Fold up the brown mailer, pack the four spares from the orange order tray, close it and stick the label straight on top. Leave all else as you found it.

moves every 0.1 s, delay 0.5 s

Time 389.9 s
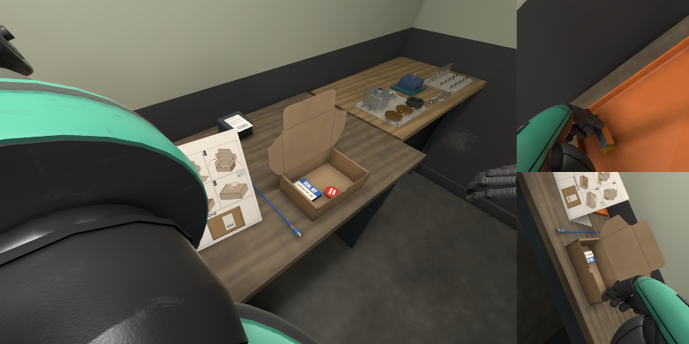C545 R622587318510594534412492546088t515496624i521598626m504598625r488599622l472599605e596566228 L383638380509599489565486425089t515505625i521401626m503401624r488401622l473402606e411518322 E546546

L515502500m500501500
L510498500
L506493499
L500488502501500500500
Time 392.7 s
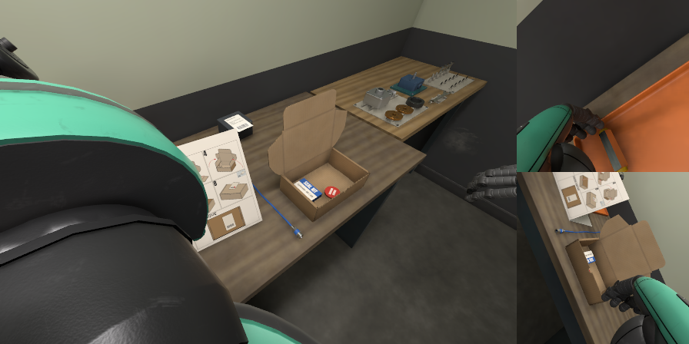C545 R622587318510594534412492546088t515496624i521598626m504598625r488599622l472599605e596566227 L379636388513598486563481425089t515505625i521401626m504401626r488400621l473402606e410523322 E546546

L503505495
L504505495m500501500
L505506494
Li499502500
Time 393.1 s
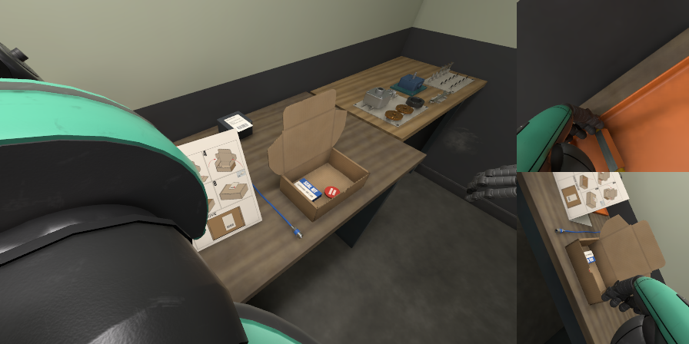C545 R622587318510594534412492546088t515496624i521598626m504598625r488599622l472599605e596566227 L379639388512598486563481425089t515505625i521401626m504401625r488400621l473402606e410526322 E546546

L502505496i499503500m501502501
L501505498m501503501
hold
hold
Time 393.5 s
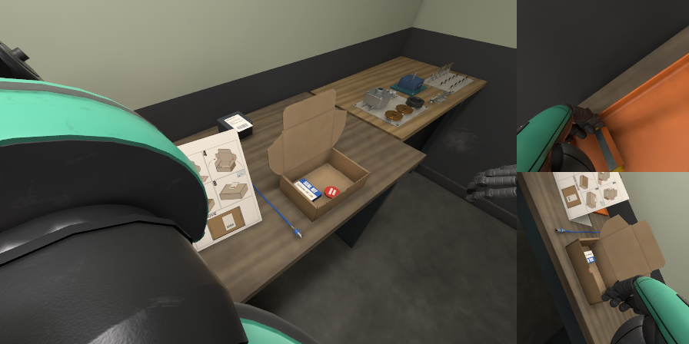C545 R622587318510594534412492546088t515496624i521598626m504598625r488599622l472599605e596566228 L379640387512598487563482425090t515505625i522399625m503399625r488400621l473402606e410526323 E546546

Li499502501
Lm502502501
Lt500496500i499507501m501506501r500505500l499503502
L502502498497500499500i499506500m501506500
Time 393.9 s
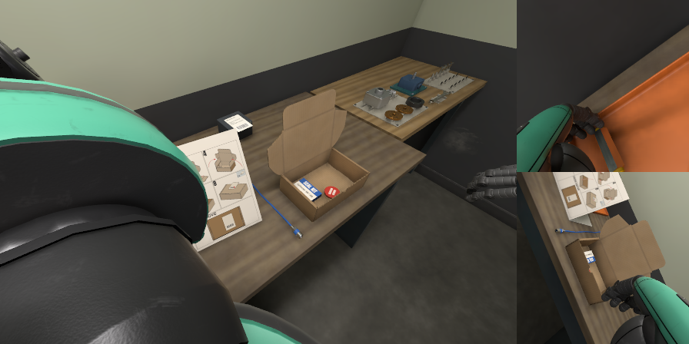C545 R622587318510594534412492546088t515496624i521598626m504598625r488599622l472599605e596566228 L379640387512598487563483425089t515505625i522401625m503401625r488400621l473402606e410526323 E546546

L503501498r500505500
L503501498498500498500i499501500m500501500
L503500497t501485501i499508501m500504500
L504501496t501471499i499515501m500508500
L503501497500500501500t501472499i499516501
L500500500502500502500t499511499i500495500m501498501
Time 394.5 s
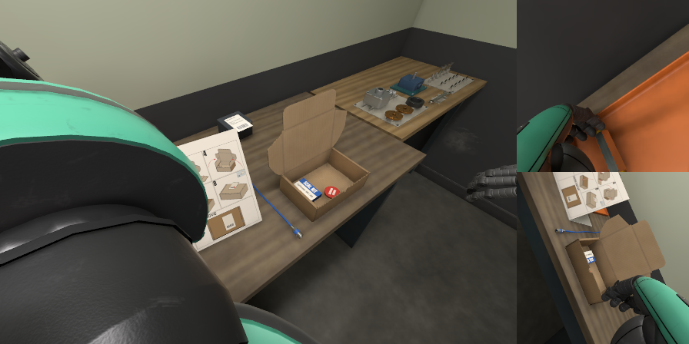C545 R622587318510594534412492546088t515496624i521598626m504598625r488599622l472599605e596566228 L379640387512598486563482425081t515502625i522405625m504405625r488405621l472405607e410526323 E546546

L498498502503500503500i500489499
L497500503504500503500
L497502503504500503500
L498504502503500503500
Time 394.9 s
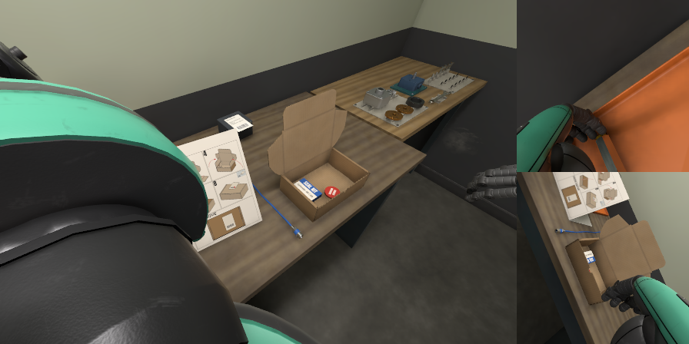C545 R622587318510594534412492546088t515496624i521598626m504598625r488599622l472599605e596566227 L380640386513598485563480425054t516483625i521415626m504411625r488406621l472405607e410525322 E546546

L499504501503500503500
L500505500503500502500
L501505499504500502500
L501506499504500503500
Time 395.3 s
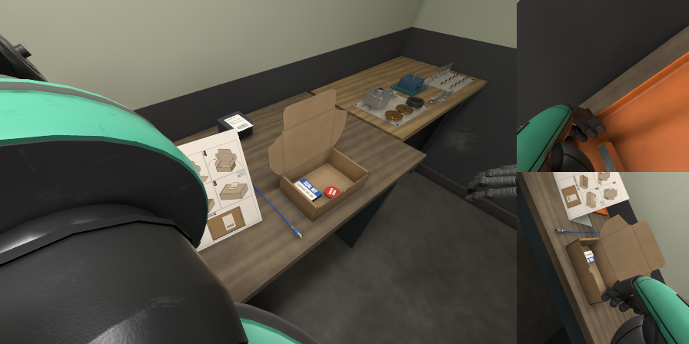C545 R622587318510594534412492546088t515496624i521598626m504598625r488599622l472599605e596566227 L379640387509599490564487424076t514498625i521407625m504407626r488406621l472405607e411524323 E546546

L500507500504500503500t501499500
L500506501504500503500t501497500
L500504501504500503500
hold
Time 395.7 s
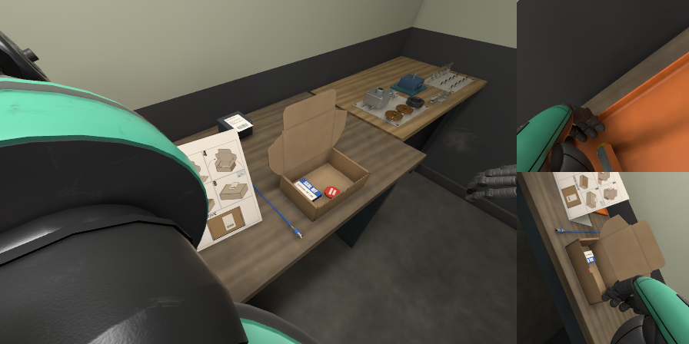C545 R622587318510594534412492546088t515496624i521598626m504598625r488599622l472599605e596566227 L379642387505600494564492424078t514500624i521407625m504407626r488406621l472405607e412526324 E546546

Lt500499500
hold
hold
L499499499t500494500i500505500m500504499r500505500l501511502
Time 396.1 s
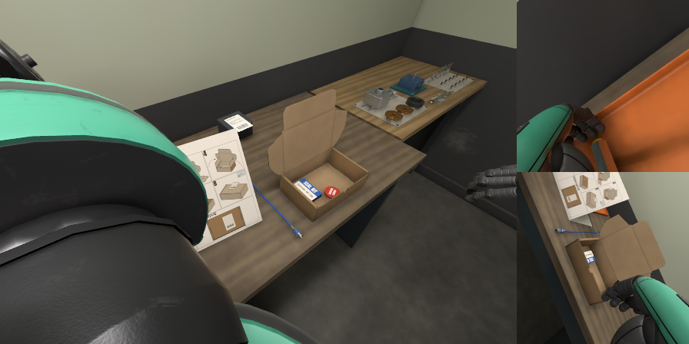C545 R622587318510594534412492546088t515496624i521598626m504598625r488599622l472599605e596566227 L379645387501600499564499423078t515500624i521407625m504407626r488406621l472405607e411527323 E546546

L498499498
Lt500499500i500505500m500505499r500505500l500509501
L499500499i500505500m500505500r500505500l500506500
Li500505500m500505500r500505500l500506500
Li500505500m500505500r500505500l500506500
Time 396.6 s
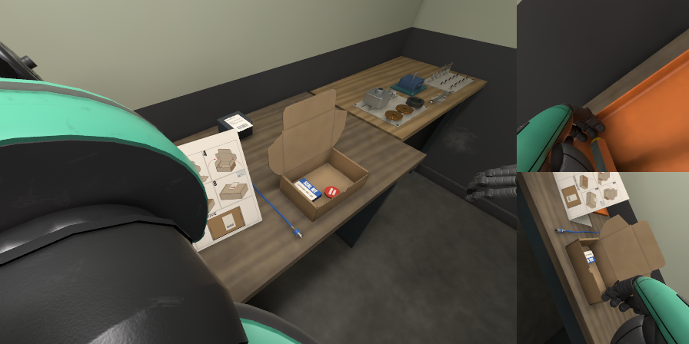C545 R622587318510594534412492546088t515496624i521598626m504598625r488599622l472599605e596566227 L379645387500600500564500423077t515500624i521407625m504407626r488406621l472405607e411528323 E546546

Li500505500m499500500r500505500l500506500
L500499500t500498500i500501500r500505500l500501500
L500496500t500489500i500503500m500502500l500496500
L500492500t501479500i500507500m500505500
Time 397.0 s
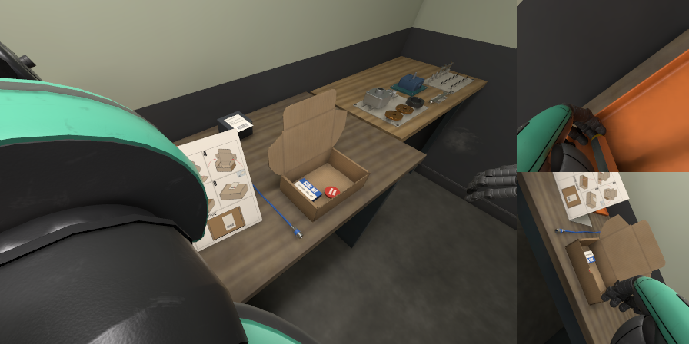C545 R622587318510594534412492546088t515496624i521598626m504598625r488599622l472599605e596566227 L378645387500600500564500423069t515497624i521413625m504412625r488412621l473417609e410528323 E546546

L500487500t501475498i500512499m500507499
L500484500t500478499m500510499
L500482500t500478497i499510498m501518497r500504500l500503500
L500485499t499479497i499506499m502522497r500506500l500505500
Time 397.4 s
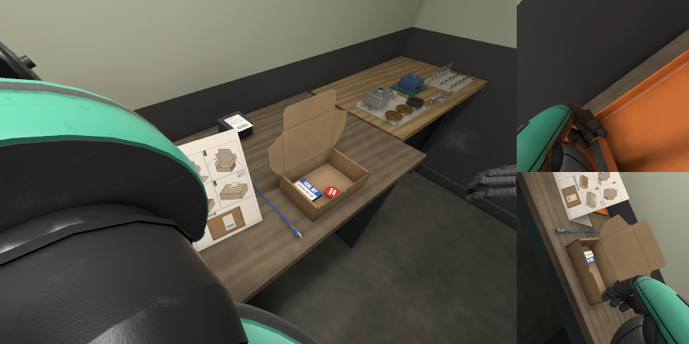C545 R622587318510594534412492546088t515496624i521598626m504598625r488599622l472599605e596566227 L378645387500600500564500423067t515498624i521417625m504414625r488418621l473424609e410528323 E546546

L501490500
L500496500t499478497r500503500
hold
Li499501500r500503499
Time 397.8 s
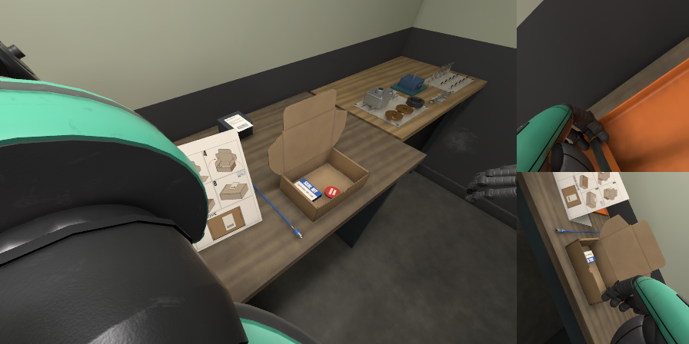C545 R622587318510594533412493546088t515496624i521598626m504598625r488599622l472599605e596566227 L378640387500600500564500423056t516489625i521425625m502410626r488420621l473419609e410524322 E546546

hold
hold
L500499499t498476496r500502500
L500499498
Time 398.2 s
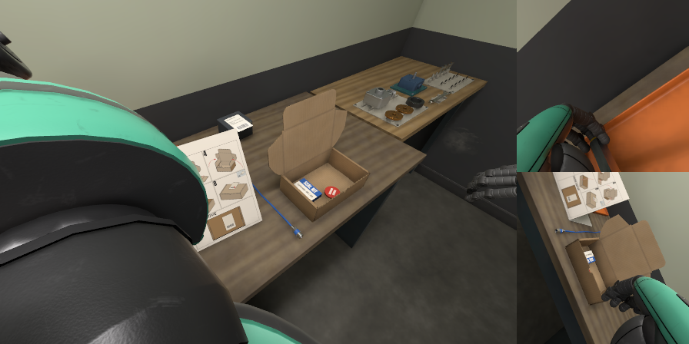C545 R622587318510594534412492546088t515496624i521598626m504598625r488599622l472599605e596566227 L378636387500600500564500423054t516490625i521429624m502412626r488423622l473424609e410520321 E546546

hold
Lm503519497
hold
hold
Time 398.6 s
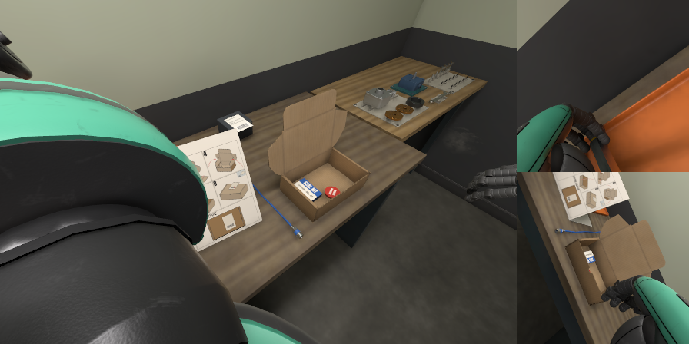C545 R622587318510594534412492546088t515496624i521598626m504598625r488599622l472599605e596566227 L378636387500600500564500423054t516490625i521429624m502412626r488423621l473424609e410520321 E546546

L504493502
L509488504501500501500
L518487508502500502500e503490501
L528490512503500503500
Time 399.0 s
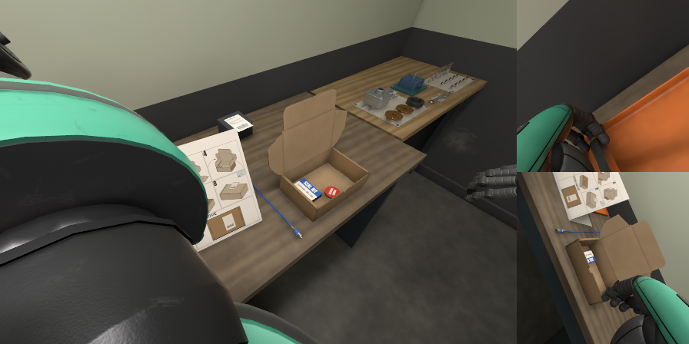C545 R622587318510594534412492546088t515496624i521598626m504598625r488599622l472599605e596566227 L378636386500600500564500423054t516490624i521428625m503412626r487423622l473424609e410520321 E546546

L538493516503501503500
L544494519503501503500t498477497m502519496
L548494519501502502500
L549491519500502501500
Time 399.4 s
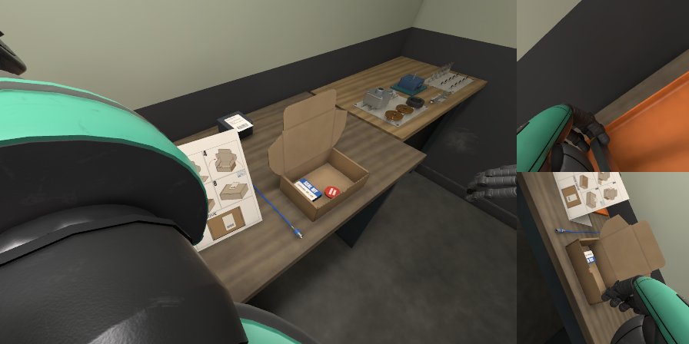C545 R622587318510594533412493546088t515496624i521598626m504598625r488599622l472599605e596566227 L381633388499600501564502423054t515490624i521428625m503412626r487423622l473424609e410518320 E546546

L549487517499503500500
L548482515498503499500
L547478514496504498500
L545475512495505497500
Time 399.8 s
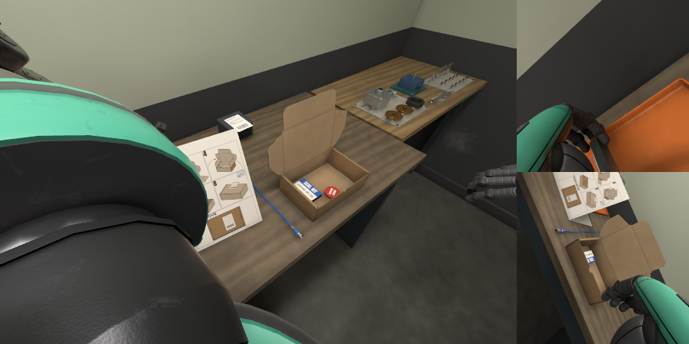C545 R622587318510594533412493547088t515496624i521598626m504598625r488599622l472599605e596566227 L397631395494600505563508423054t515490624i521428625m503412626r487423622l473424609e411517321 E546546

L544473510494505496500
L543471509494505496500
L543469507494506495500
L542468505494507495500
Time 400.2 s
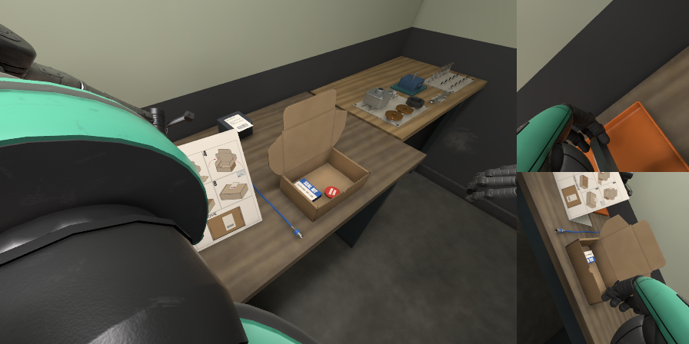C545 R622587318510594533412493547088t515496624i521598626m504598625r488599622l472599605e596566227 L417625402495600503560506420054t515490624i521429625m503412626r487423622l473424609e412519323 E546546

L541466503494508495500
L541466501494508495500
L541466498495508494500
L540465497496509494500
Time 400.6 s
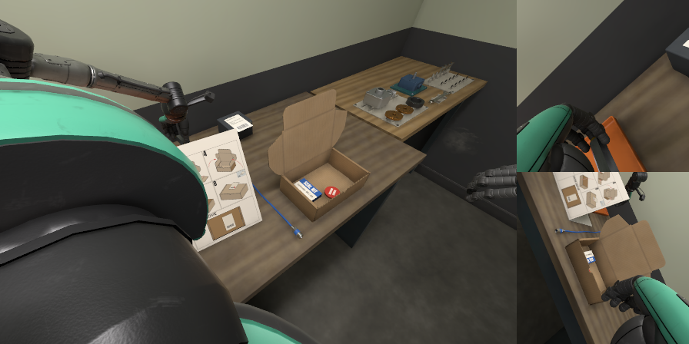C545 R622587318510594533412493546088t515496624i521598626m504598625r488599622l472599605e596566227 L436613407500600495554496416054t515490624i521429625m503412626r487423622l473424609e412520324 E546546

L540465495497510495500
L539466493497511495500
L539466490499512494500
L539466487500512494500
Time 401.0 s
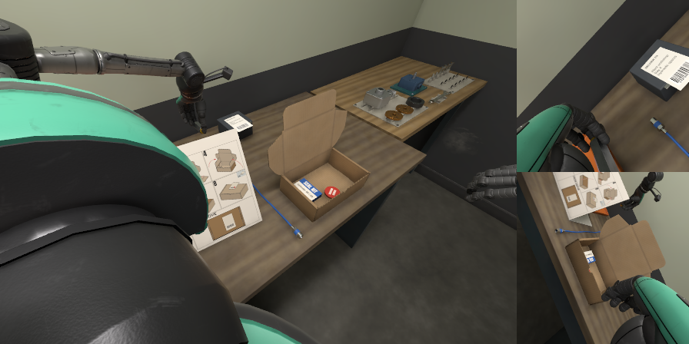C545 R622587318510594533412493546088t515496624i521598626m504598625r488599622l472599605e596566227 L454599407506599486543485411055t515490624i521429625m503412626r487422622l473424609e413522325 E546546

L540468484501513495500
L540469483502514495500
L541470482503515495500t500477497m502520496
L541472480504515495500
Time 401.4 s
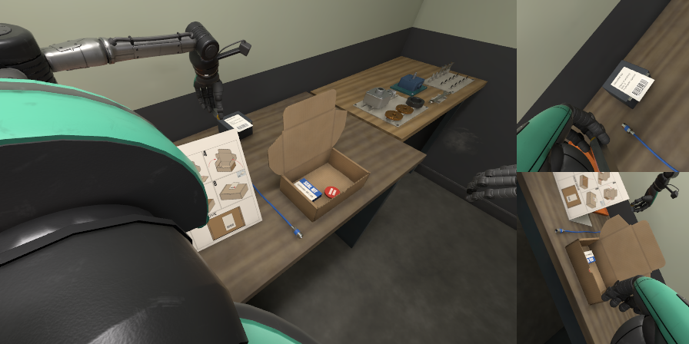C545 R622587318510594533412493546088t515496624i521598626m504598625r488599622l472599605e596566227 L470584405511598481528479406055t515490624i521429625m503412626r487422622l473424609e414525326 E546546

L542476478505515495500
L543479477505516496500
L545484476506516497500
L547490477506516498500
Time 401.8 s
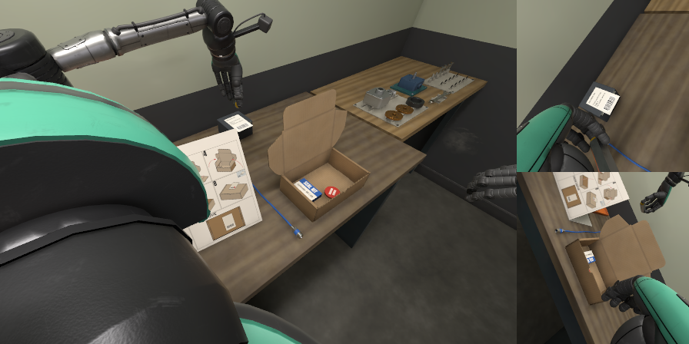C545 R622587318510594533412493546088t515496624i521598626m504598625r488599622l472599605e596566227 L487571398514597481507480402055t514490624i521429625m503412626r487422622l473424609e416528328 E546546

L548499478506515500500
L549507480506514501500
L549515483506513503500
L547522485506512504500
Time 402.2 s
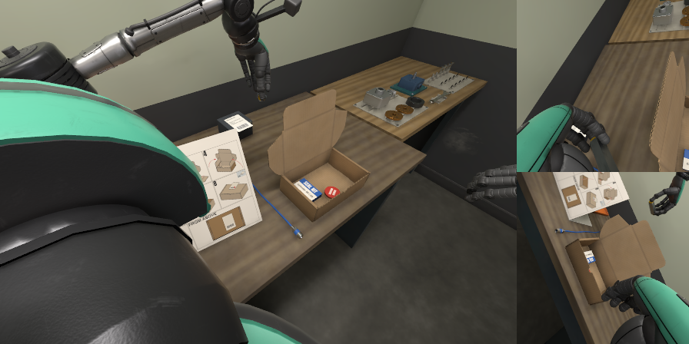C545 R622587318510594533412493546088t515496624i521598626m504598625r488599622l472599605e596566227 L506561389516598485484488402054t515490624i521429625m503412626r487422622l473424609e420533332 E546546

L544528489506510505500
L541533492505509505500
L538536494505509505500
L535539497504509505500e527515499
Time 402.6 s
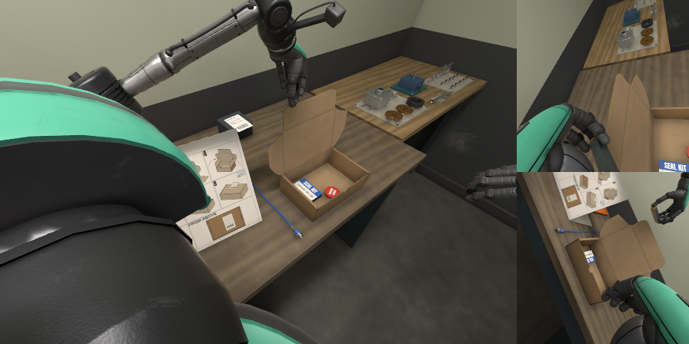C545 R622587318510594533412493547088t515496624i521598626m504598625r488599622l472599605e596566227 L526562381512599491463496407055t515490624i521429625m503412626r487423622l473424609e432544337 E546546

L532542500504510504500e523513498
L529544504504511502500t501477497i498500501r501503499e519513496
L524547507503513500500e513514495
L519548511502514498500e508514494
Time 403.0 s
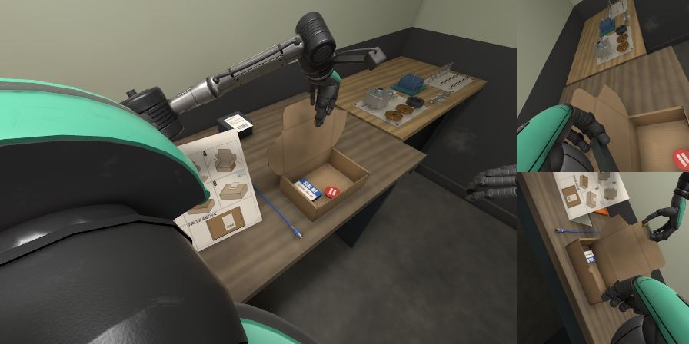C545 R622587318510594533412493547088t515496624i521598626m504598625r488599622l472599605e596566227 L544574377504600498450500414055t515490624i521429625m503412626r487423622l473424609e448553340 E546546

L512550514502515497500e502513494
L506551515501514495500
L502552512500511495500
L499552509500508496500
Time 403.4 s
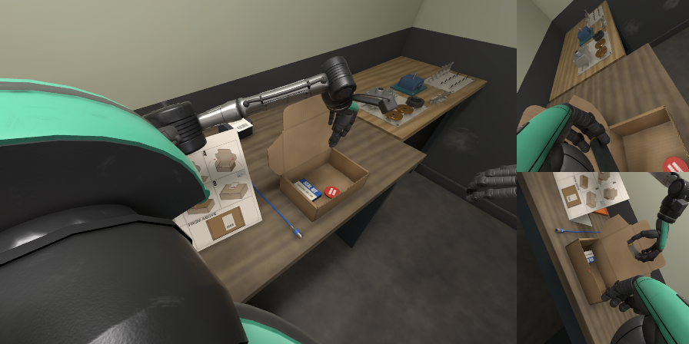C545 R622587318510594533412493547088t515496624i521598626m504598625r488599622l472599605e596566227 L557592378498600503437501422054t515490624i521429625m503412626r488423622l473424609e459559340 E546546

L498549505
L498545503500502498500
L498537501
L497529501
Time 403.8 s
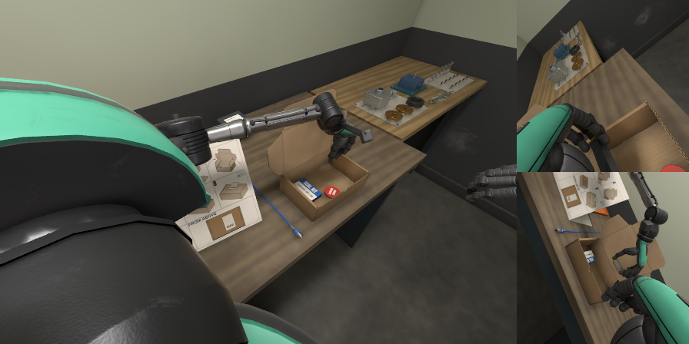C545 R622587318510594534412492546088t515496624i521598626m504598625r488599622l472599605e596566227 L563613384503600504422505437054t516490624i521429626m503412626r488423621l473424609e462564337 E546546

L498521500
L499515500
L499509500
L499506500
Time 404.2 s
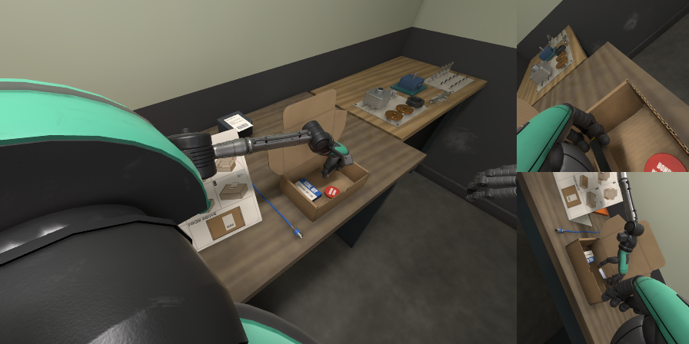C545 R622587318510594534412492546088t515496624i521598626m504598625r488599622l472599605e596566227 L563633385506600504418507443054t516490624i521429626m503412626r488423621l473424609e465571334 E546546

L499504500
hold
L499502500t499477496i499500499
hold
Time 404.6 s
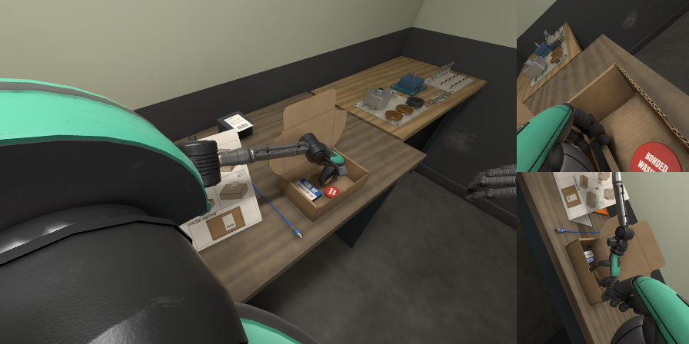C545 R622587318510594534412492546088t515496624i521598626m504598625r488599622l472599605e596566227 L563642385507600504419508443054t516490624i521429626m503412626r488423621l473424609e468574331 E546546

hold
L500501500
L500499500
hold
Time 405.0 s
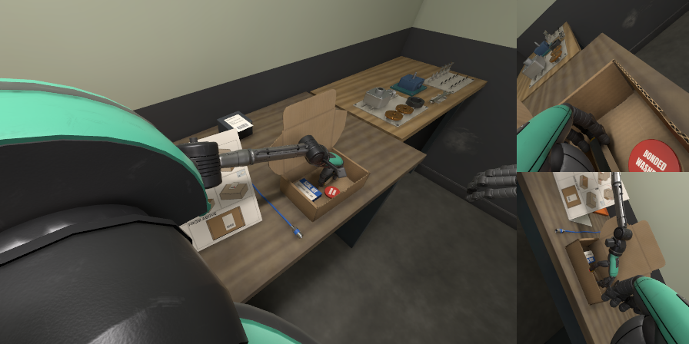C545 R622587318510594534412492546088t515496624i521598626m504598625r488599622l472599605e596566228 L563643386507600504419508442054t516490624i521428626m503412626r488423621l473424609e468574331 E546546

hold
hold
L500500500t499480498m502516497r500502500
Lt499492500m501507499r500501500
L500501500t500501500i500499500m500499500r500499500
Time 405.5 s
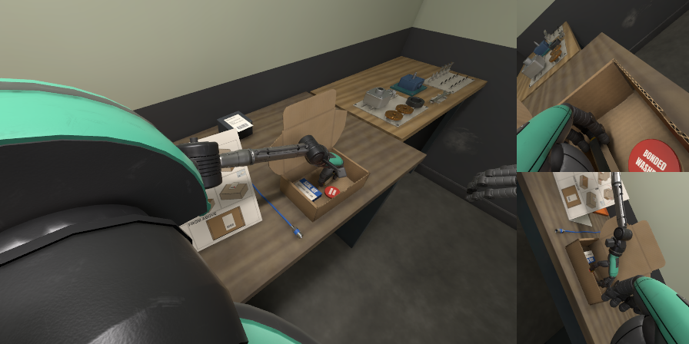C545 R622587318510594534412492546088t515496624i521598626m504598625r488599622l472599605e596566227 L563643386506600504419508442055t515490624i521428625m503412626r488423621l473424609e468574331 E546546

Lt500501500l500499500
Lt500502500i500497500m500499500r500498500l500497500
Lt500502500i500497500m500498500r500497500l500496500
Lt500504500i500494500m500496500r500494500l500494500
Lt500508500i500481501m501490500r500486500l500487499
Lt500509500i500477500r500486500l500485498
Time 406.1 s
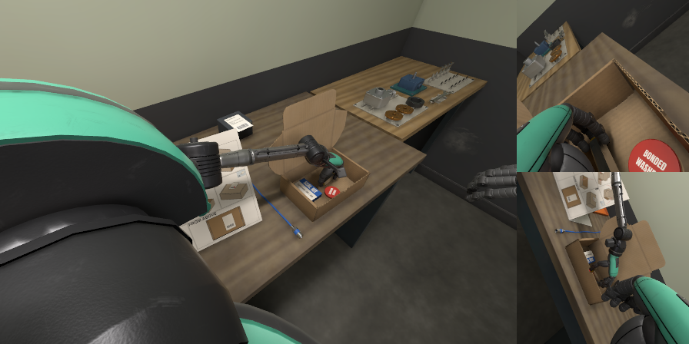C545 R622587318510594534412492546088t515496624i521598626m504598625r488599622l472599605e596566227 L563643386507600504419508442056t515491624i521428625m503411626r488422622l473424609e468574331 E546546

Lt500506500i500484500m501495499l500490498
Li500495499m500501499
Li500501500m500503499l499498499
L500498499m500504500r500499500
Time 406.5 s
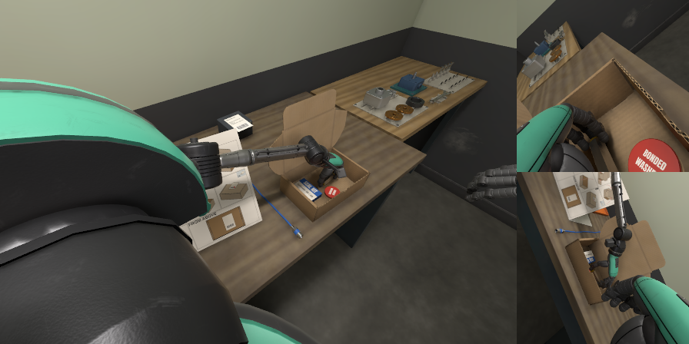C545 R622587318510594534412492546088t515496624i521598626m504598625r488599622l472599605e596566227 L563643386507600504419508442062t515493624i521425625m503408626r488419622l473420609e468574331 E546546

L500489499m500504500
L500477500l500499500
L500464501
L499454501
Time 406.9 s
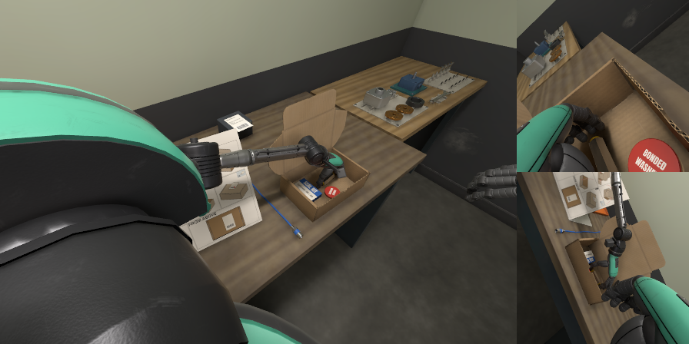C545 R622587318510594534412492546088t515496624i521598626m504598625r488599622l472599605e596566227 L563643386507600504419508442084t515502624i521404625m504400625r488405622l473406607e468574331 E546546

L499447501501500501500
L499444500501501501500
L498444500502501502500
L496444500502502503500
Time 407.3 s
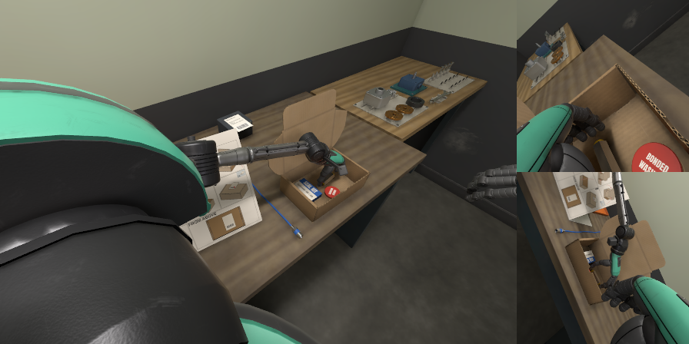C545 R622587318510594534412492546088t515496624i521598626m504598625r488599622l472599605e596566227 L563639386507600504419508442081t515502624i521405625m504405625r488405622l472404606e467573332 E546546

L494444501502502503500e495478511
L493444501503502503500
L490445501503501503500
L487446501502501503500
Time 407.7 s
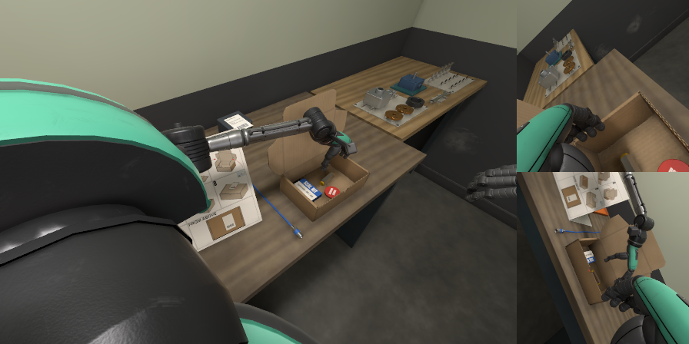C545 R622587318510594534412492546088t515496624i521598626m504598625r488599622l472599605e596566227 L563618386506600506418508443081t515502624i521405625m504405625r488405622l472404606e462567336 E546546

L481448503502500503500
L475451504501499503500
L467456505500498502500
L461462506499496501500
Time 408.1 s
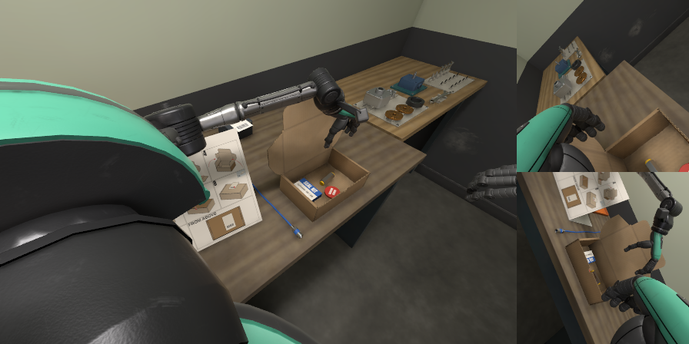C545 R622587318510594534412492546088t515496624i521598626m504598625r488599622l472599605e596566227 L560594386502599510417507445081t515502624i521405625m504405625r488405622l472404606e459559340 E546546

L455470508499494500500
L450478509498493500500
L447486510498492499500e457482490
L446491511499491499500e454478486
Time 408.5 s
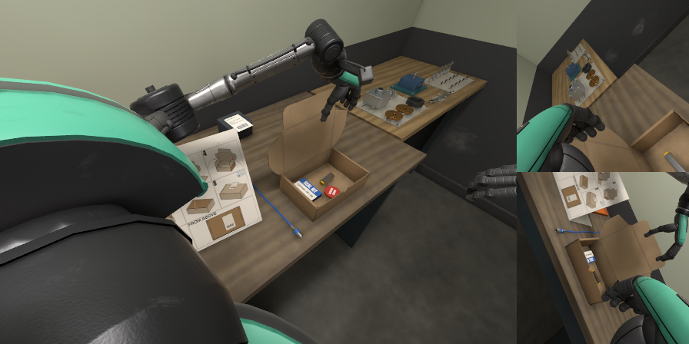C545 R622587318510594534412492546088t515496624i521598626m504598625r488599622l472599605e596566227 L552573387498599513417506445081t515502624i521405625m504405625r488405622l472404606e455551342 E546546

L446497512501490499500
L446503513503488499500
L448510513506487499500
L450516513509487499500
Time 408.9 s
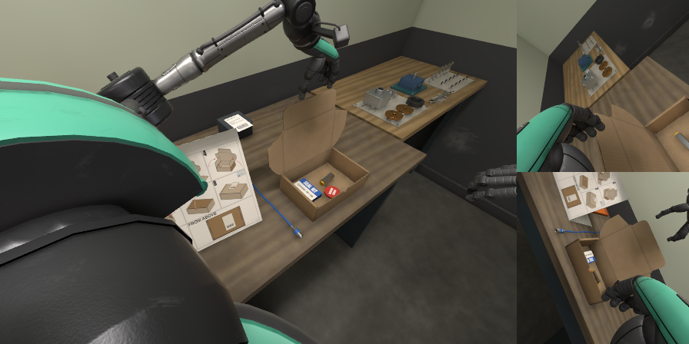C545 R622587318510594534412492546088t515496624i521598626m504598625r488599622l472599605e596566227 L534560390497599512421505439081t515502624i521405625m504405625r488405622l472404606e443545341 E546546

L452523513511488500500
L454527511511490500500
L455529508510493500500e483474474
L454530505507495500500
